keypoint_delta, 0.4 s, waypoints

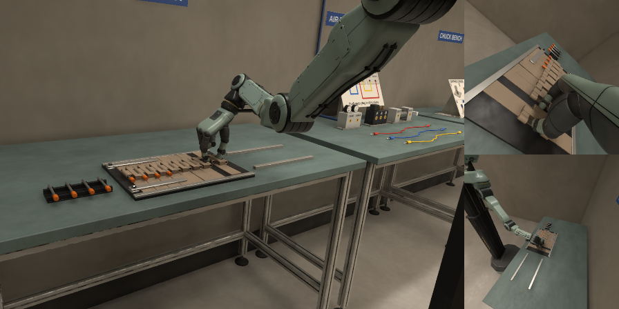R -41 369 1146, 0 100 8, -82 4 -57, 14, tips 20 34 149, 21 79 150, 8 54 76, -14 52 67. Camera 403, 2 30 95, 100 -7 0

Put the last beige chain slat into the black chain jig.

R502503498487499496509498511t501505499i500495499m500500500r500500500
